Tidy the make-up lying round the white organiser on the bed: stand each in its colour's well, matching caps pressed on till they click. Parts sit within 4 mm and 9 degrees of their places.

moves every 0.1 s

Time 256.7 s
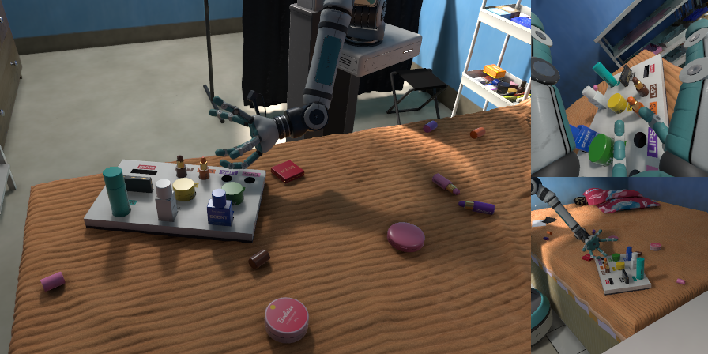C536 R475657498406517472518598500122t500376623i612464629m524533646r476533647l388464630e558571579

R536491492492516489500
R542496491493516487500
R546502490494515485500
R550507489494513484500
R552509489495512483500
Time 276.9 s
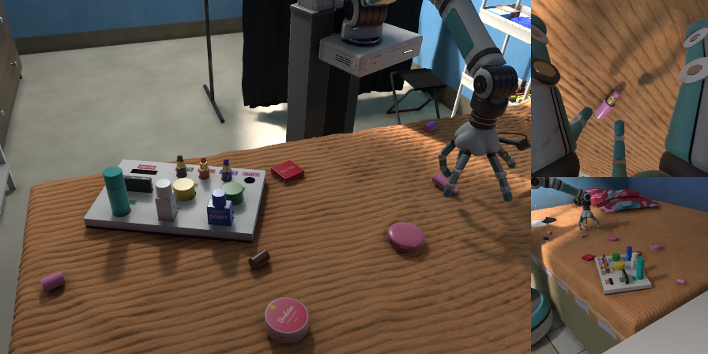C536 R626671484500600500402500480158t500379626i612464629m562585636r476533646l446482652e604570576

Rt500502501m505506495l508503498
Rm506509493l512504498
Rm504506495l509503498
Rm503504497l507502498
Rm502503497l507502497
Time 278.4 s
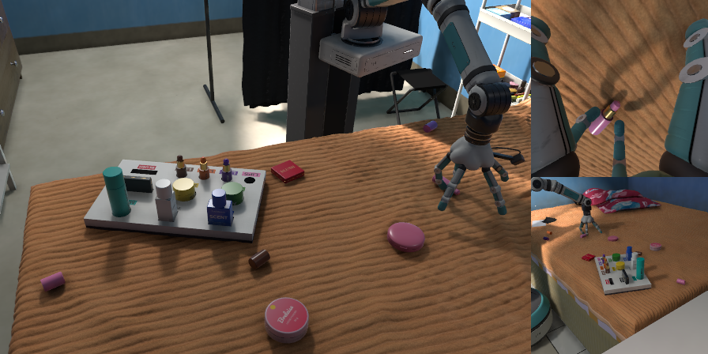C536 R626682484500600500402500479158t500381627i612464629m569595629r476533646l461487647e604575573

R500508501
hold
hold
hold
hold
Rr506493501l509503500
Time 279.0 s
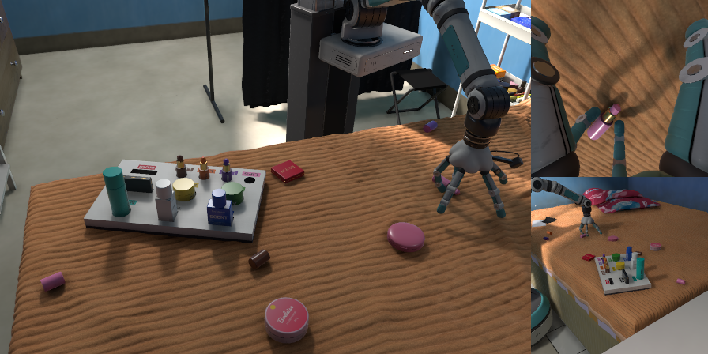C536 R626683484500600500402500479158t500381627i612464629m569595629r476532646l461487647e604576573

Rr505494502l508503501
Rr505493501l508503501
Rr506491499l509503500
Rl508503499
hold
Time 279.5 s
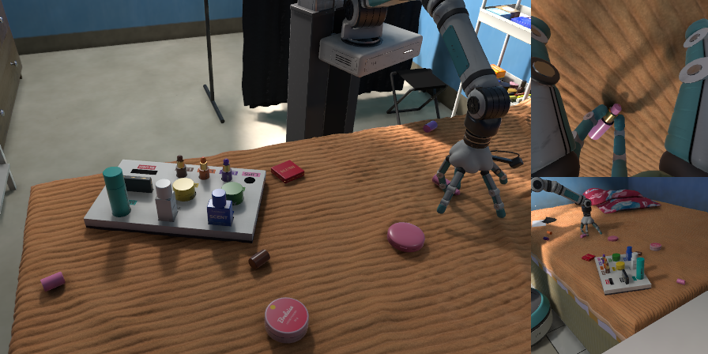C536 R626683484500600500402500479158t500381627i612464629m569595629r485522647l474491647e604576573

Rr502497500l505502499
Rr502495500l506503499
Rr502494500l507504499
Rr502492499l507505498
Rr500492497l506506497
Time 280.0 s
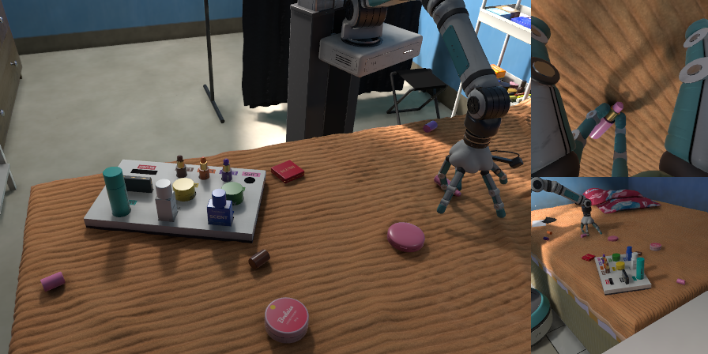C536 R626683484500600500402500479158t500381627i612464629m569595629r488520648l479491647e604576573

Rr499491496l503507497
Rr495493496l501508496
R500494501
R500488501
R499479501
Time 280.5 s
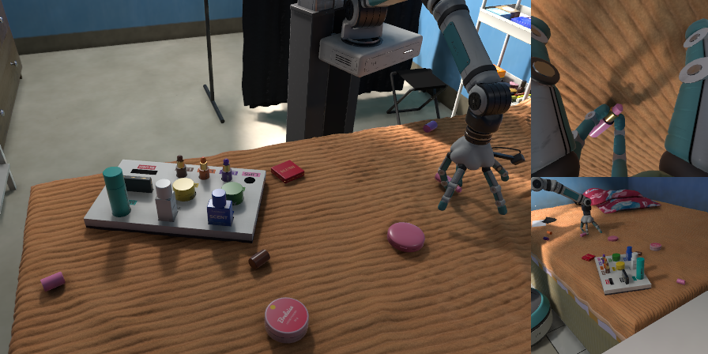C536 R626680484500600500402500479158t500381627i612464629m569595629r485521646l477492646e604574574

R499474501
R500476500
R500482501
R500490501
hold
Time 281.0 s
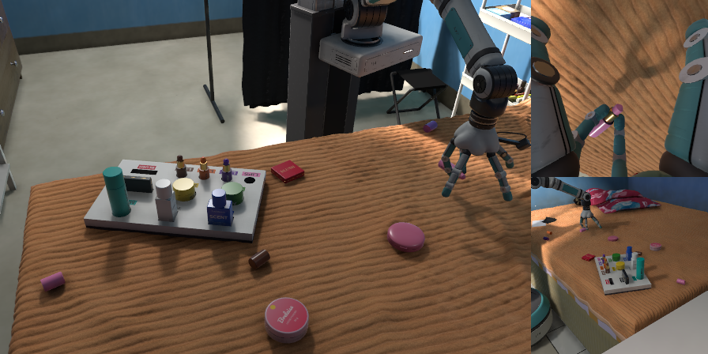C536 R626671484500600500402500479158t500381627i612464629m569595629r485521646l477492645e604570576

hold
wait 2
R497494498498501499500
R494490493496502498500
R486491484492505496500
R477496476487508494500
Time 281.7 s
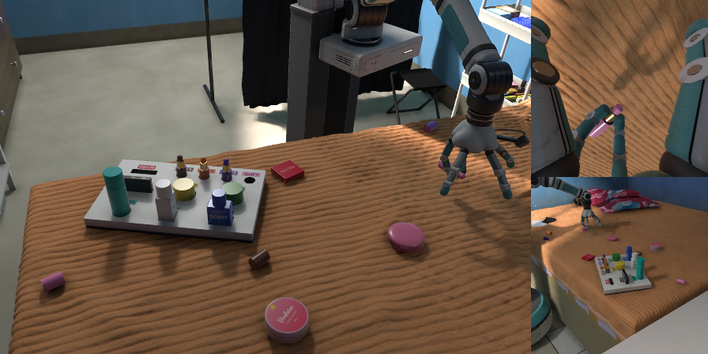C536 R623668480503600494401502483158t500381627i612464629m569595629r485521646l477492645e601568577

R467499470483511493500
R459501467480513493500
R454501469479513493500
R450500473479514495500
R445499477479515496500
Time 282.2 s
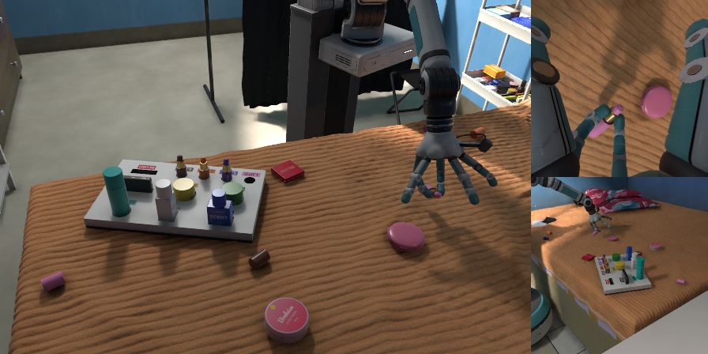C536 R601669462509590458401512504158t500381627i612464629m569595629r485521646l477492645e590564578

R443497482480515498500
R441495487481515499500
R440494491482515500500
R439493496482515502500
R440492501483515503500
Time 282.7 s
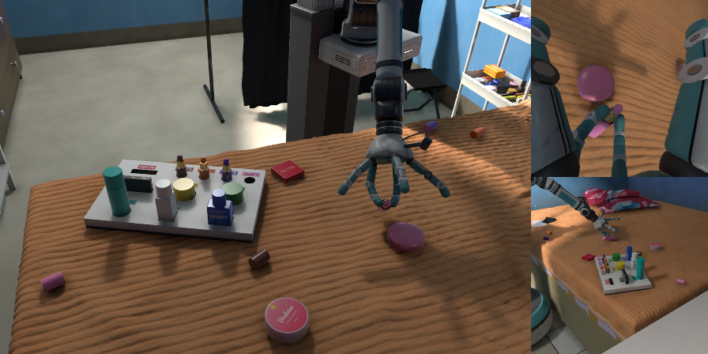C536 R568666454494570429406519527158t500381627i612464629m569595629r485521646l477492645e580561581

R440492507484515503500
R440492511485515504500
R443490515485515505500
R445489518486515506500
R447489523487516506500
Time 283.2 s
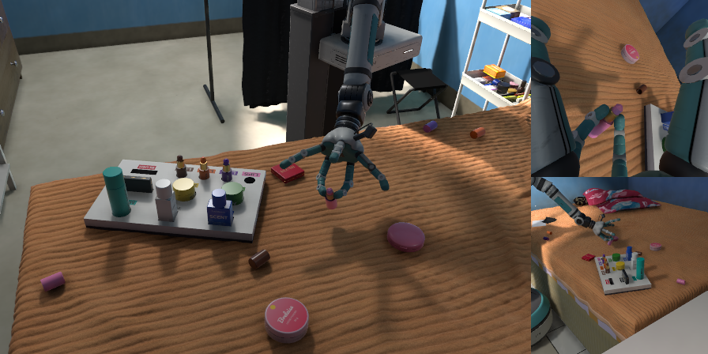C536 R535660460468546417414523546158t500381627i612464629m569595629r485521646l477492645e571560583

R448490526488516507500
R449490530488515508500
R451490534489515508500
R453490538490515509500
R456491540490514509500
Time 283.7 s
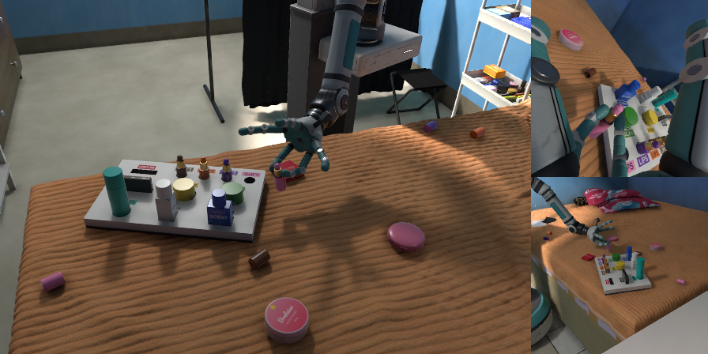C536 R507655477440522423427524564158t500381627i612464629m569595629r485521646l477492645e564561585

R463495538491513508500
R471499533493511508500
R482503523496508506500
R492506513498504503500
R498504506
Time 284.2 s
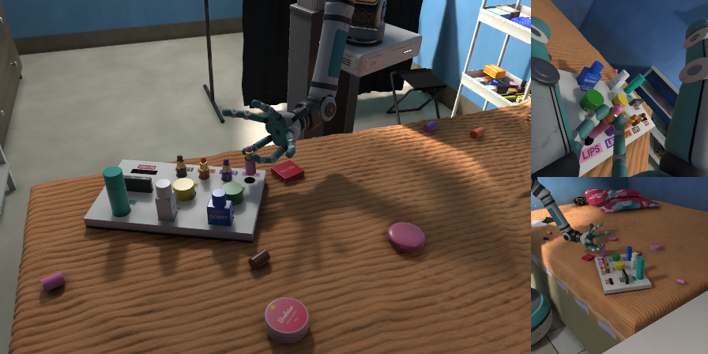C536 R493655492426507433435523573158t500381627i612464629m569595629r485521646l477492645e559564584

hold
hold
hold
hold
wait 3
R501504501499500502500
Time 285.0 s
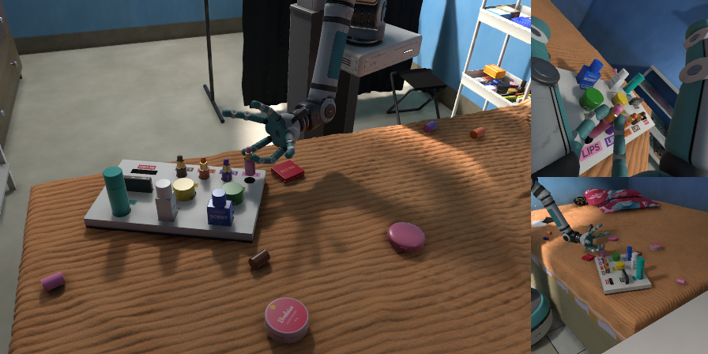C536 R492655492426506433435523573158t500381627i612464629m569595629r485521646l477492645e559564583

R502509502498500503500
R502511502498500503500
R501510501
R501510501
R500508501
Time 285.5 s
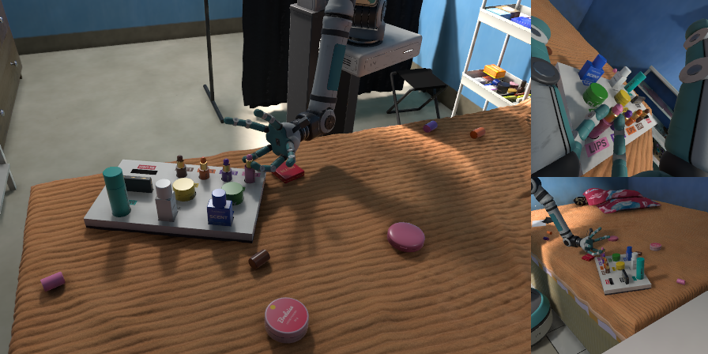C536 R493662493426502433435522572158t500381627i612464629m569595629r485521646l477492645e558570580

R500508501
R500507501
R500507501
R500506501
R500503501
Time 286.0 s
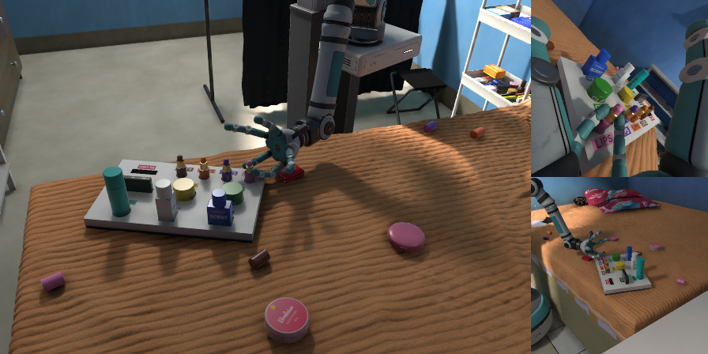C536 R493666493426502433435522572158t500381627i612464629m569595629r485521646l477492645e557574578

hold
hold
Rr495506499l492498499
hold
Rr495506498l492498498
Rr495508499l492497499
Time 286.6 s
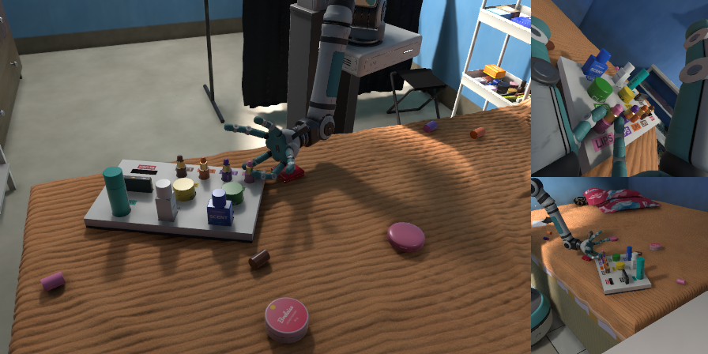C536 R493666493426502433435522572158t500381627i612464629m569595629r481526645l471490644e557574578

Rr495508501l489496501
Rr496506502l486495502
Rr498503502l493498502
Rl499500501
R501499501l502502502
Rl504503502
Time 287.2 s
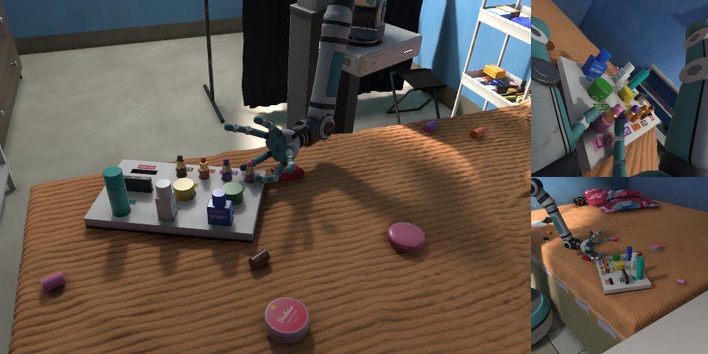C536 R493666493426502433435522572158t500381627i612464629m569595629r476533646l460486646e557574578

Rl502502501
Rl501500500
R501498502
R504496505l499499500
R508492508
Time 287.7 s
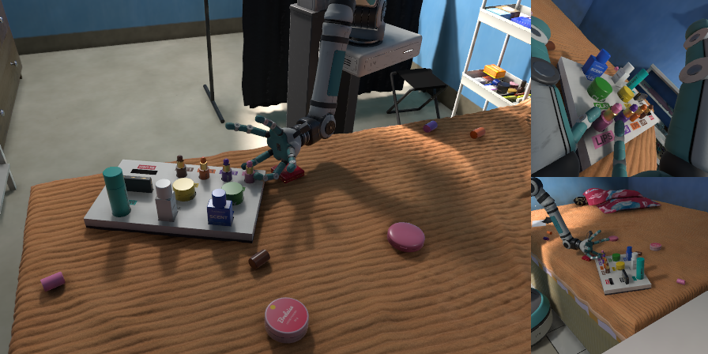C536 R494665494426502433435522572158t500381627i612464629m569595629r476533646l462488647e557573578

R512487511
R515483512501500501500
R517475509505499503500
R518469505510498504500
R517472500516496507500
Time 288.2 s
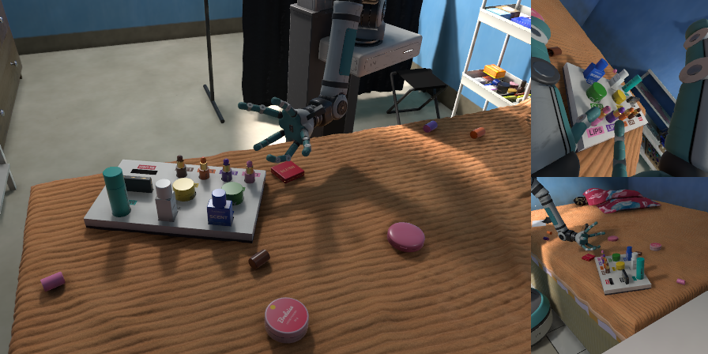C536 R503653498428506431432511573158t500381627i612464629m569595629r476533646l462487647e563561585

R514480496522494509500
R511487494524492510500
R509491492524490511500
R508495492524489512500
R507497492524488512500
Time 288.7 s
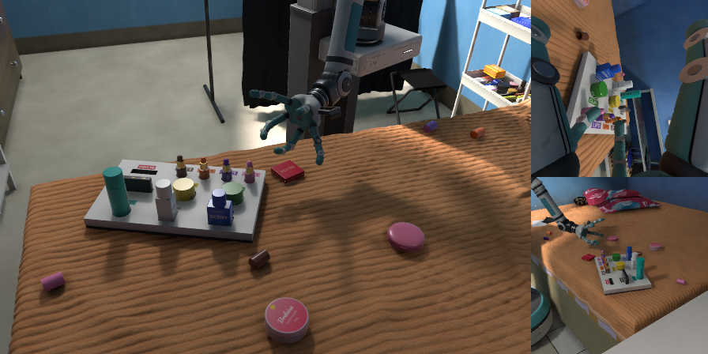C536 R509649494437524427424465554158t500381627i612464629m569595629r476533646l462487647e567551594

R506498492523487512500
R506499493522486513500
R506500494522486513500
R506500494521485513500
R506500495521484513500
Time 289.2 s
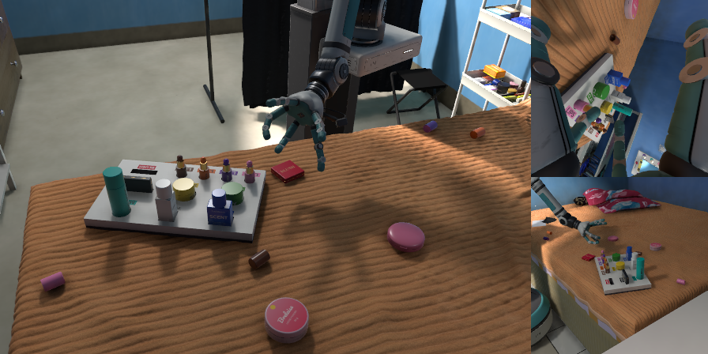C536 R512650489449542425428431511158t500381627i612464629m569595629r476533646l462487647e568547599

R506501496520483513500
R506500496519482513500
R505500497519482513500
R505501499519482514500
R505501500518481513500
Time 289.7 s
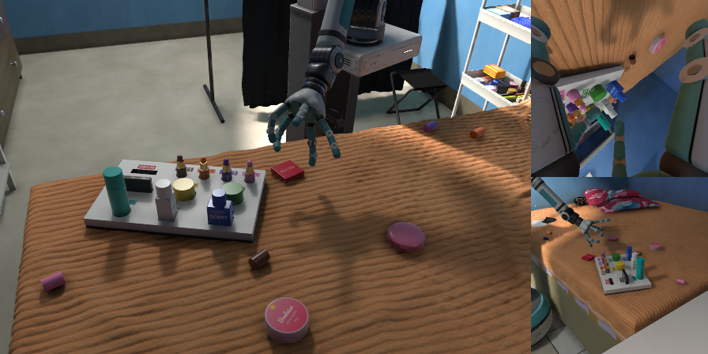C536 R516651488461558428453421462158t500381627i612464629m569595629r476533646l462487647e567545601

R504501501517480513500
R502500502517480513500
R501500504516479513500
R501501505516479512500
R500501506516479512500
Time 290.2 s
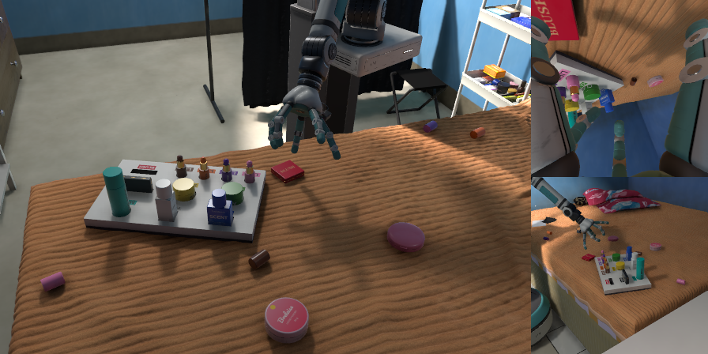C536 R517653489473572436494432427158t500381627i612464629m569595629r476533646l462487647e566545603

R500501507515478512500
R499501509515477511500
R498501510514477511500
R497501511514477510500
R497501512514476510500
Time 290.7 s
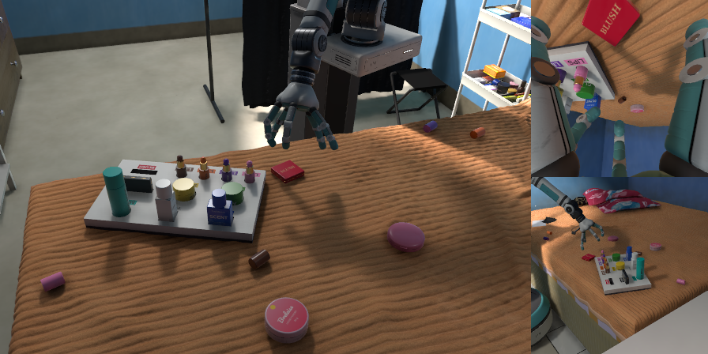C536 R516654494482582446537455418158t500381627i612464629m569595629r476533646l462487647e564545603

R496501513514475509500
R495501515514475509500
R494501516513475508500
R494501516513475507500
R494502516513475507500
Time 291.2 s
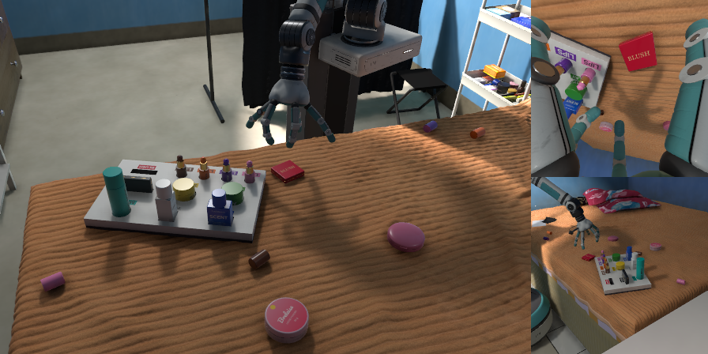C536 R513656503490593464581486442158t500381627i612464629m569595629r476533646l462487647e562546603

R493502517512475506500
R493502519512474505500
R493502519512474504500
R493504520513474503500
R492506521512473502500
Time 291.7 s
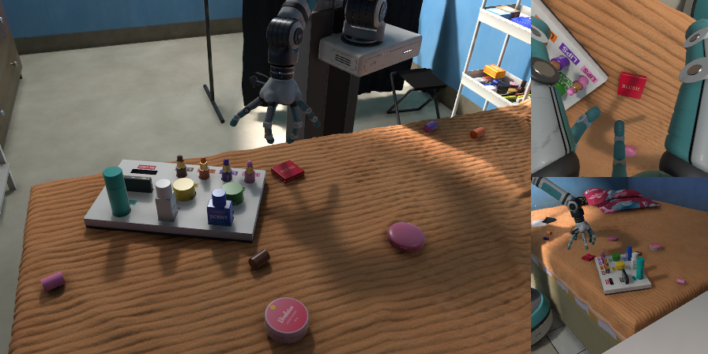C536 R509658514496599483599502487158t500381627i612464629m569595629r476533646l462487647e558548602

R492509522512473501500
R493513521511474501500
R495520520509478500500
R496524516507484499500
R498522511505491499500
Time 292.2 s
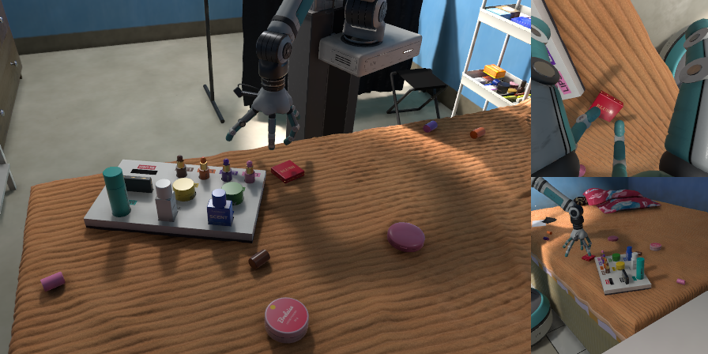C536 R506669524500600500596500528158t500381627i612464629m569595629r476533646l462487647e554552598

R500515505502496500500
R501507502
hold
hold
hold
Rr489515502l485495501
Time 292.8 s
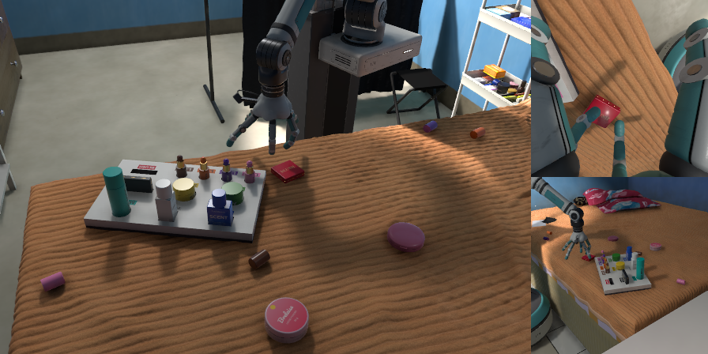C536 R506672525500600501595500530158t500381627i612464629m569595629r476533647l461487647e553554597

Rl482494502
Rr489515501l482494501
Rr489516499l482494500
Rr489516498l482494498
Rr490513498l483495498
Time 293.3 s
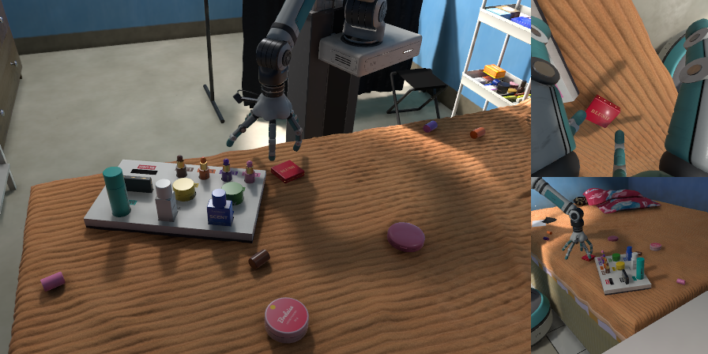C536 R506672525500600501596500530158t500381627i612464629m569595629r458558648l433478648e553554597

Rr493509499l488496498
hold
hold
hold
R501504501
R501509501
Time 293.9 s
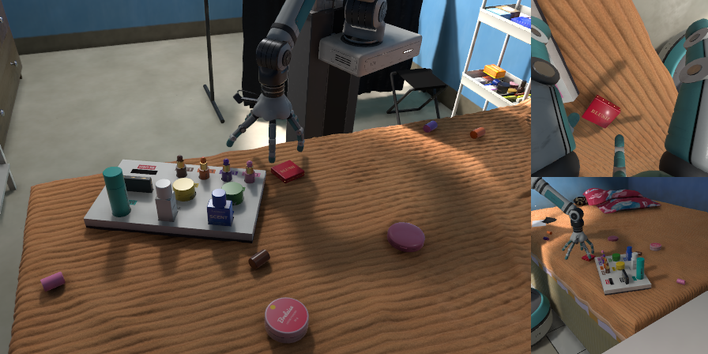C536 R506672525500600501596500530158t500381627i612464629m569595629r453565647l425475647e553554597

R500516501
R500520501499500500500
R500519501
R501515501
R501511500
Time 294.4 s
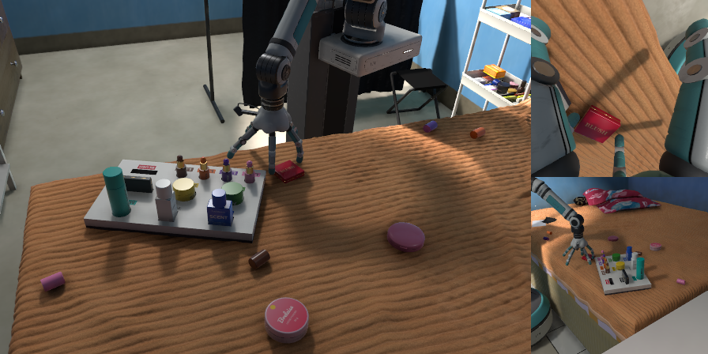C536 R506682525500600500596500530158t500381627i612464629m569595629r453565647l425475646e550558594

R501507500
R500503501
hold
hold
hold
Rr506491501l511504501
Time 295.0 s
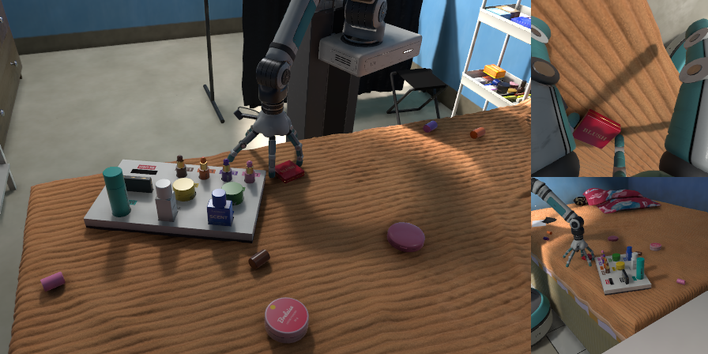C536 R506684525500600500596500530158t500381627i612464629m569595629r453565647l425475647e550559593

hold
Rr506492501l511504501
Rr505494499l508503499
Rr505494499l507502499
Rr504494499l507503499
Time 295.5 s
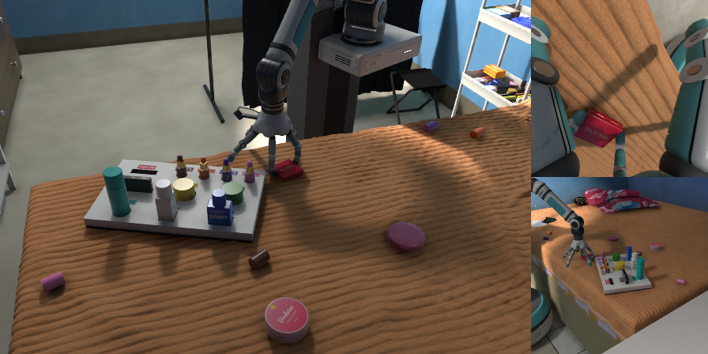C536 R506684525500600500596500530158t500381627i612464629m569595629r462555647l439478647e550559593

Rr503491499l508505499
Rr502489499l508507499
Rr501487499l507509499
Rr499485499l505511500
Rr497484499l503513501
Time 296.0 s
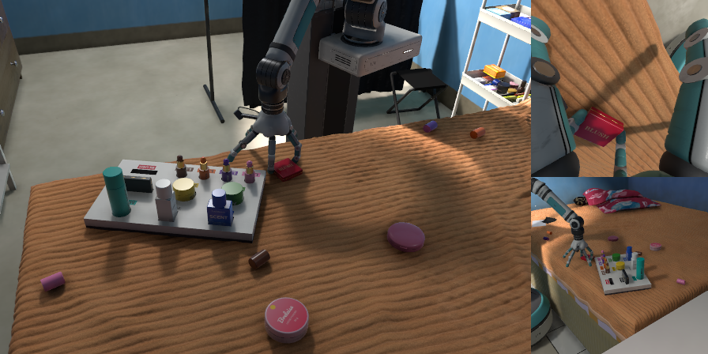C536 R506684525500600500596500530158t500381627i612464629m569595629r465553646l441478646e550559593

hold
hold
R501494500
R501488500
R500479501
